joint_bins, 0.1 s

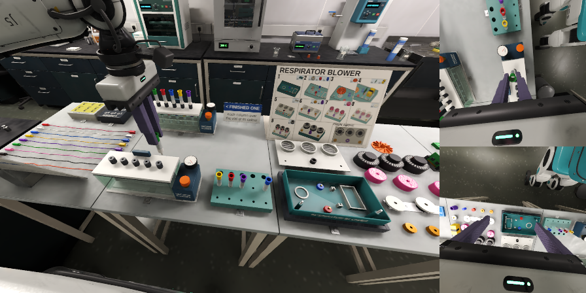R joints 165 69 -128 107 -57 115 -144, 320 -380 367, 0 0 -100, 0 100 0, 128. L joints 115 50 -97 107 -71 97 -32, 424 230 243, 0 0 -100, -100 -2 0, 20. Torso joints 396. Base. Head 9 46. Camera 150 13 516, 69 11 -71, 16 -99 0

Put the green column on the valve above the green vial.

128 128 128 129 128 128 128 255 127 143 127 128 123 132 113 30 129 128 128 128 128 128
